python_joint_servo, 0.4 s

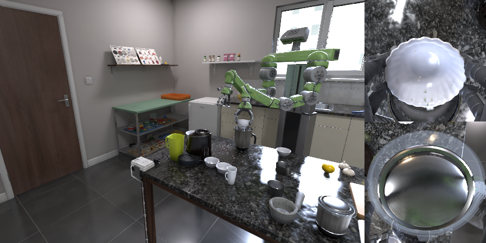R joints 7 -9 82 59 108 162 -105, 536 -250 320, 24 -2 -97, -87 -45 -21, 126, tips 18 -77 145, 18 80 143, -18 80 143, -18 -78 144. L joints -33 6 56 56 102 137 -79, 561 12 238, 34 29 -89, 64 -77 0, 75, tips 18 48 147, 18 -44 147, -18 -44 147, -18 44 147. Torso joints 743. Base. Camera 1585 983 628, -45 -85 -27, -88 47 -1
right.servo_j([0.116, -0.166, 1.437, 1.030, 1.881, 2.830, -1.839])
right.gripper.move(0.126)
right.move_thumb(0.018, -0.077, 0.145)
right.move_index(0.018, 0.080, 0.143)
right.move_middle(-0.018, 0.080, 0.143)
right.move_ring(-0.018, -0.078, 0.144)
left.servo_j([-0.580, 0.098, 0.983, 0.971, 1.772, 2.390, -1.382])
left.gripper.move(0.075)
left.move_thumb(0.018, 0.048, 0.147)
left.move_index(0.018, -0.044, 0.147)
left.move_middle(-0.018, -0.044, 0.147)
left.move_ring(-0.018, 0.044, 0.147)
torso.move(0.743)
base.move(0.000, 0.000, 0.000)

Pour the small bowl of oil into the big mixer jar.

right.servo_j([-0.144, -0.175, 1.438, 0.971, 1.884, 2.829, -1.848])
right.gripper.move(0.125)
right.move_thumb(0.017, -0.042, 0.151)
right.move_index(0.019, 0.042, 0.151)
right.move_middle(-0.017, 0.037, 0.151)
right.move_ring(-0.017, -0.047, 0.151)
left.servo_j([-0.277, 0.074, 1.128, 0.876, 1.904, 2.562, -1.692])
left.gripper.move(0.061)
left.move_thumb(0.018, 0.036, 0.146)
left.move_index(0.019, -0.025, 0.145)
left.move_middle(-0.017, -0.025, 0.145)
left.move_ring(-0.017, 0.026, 0.145)
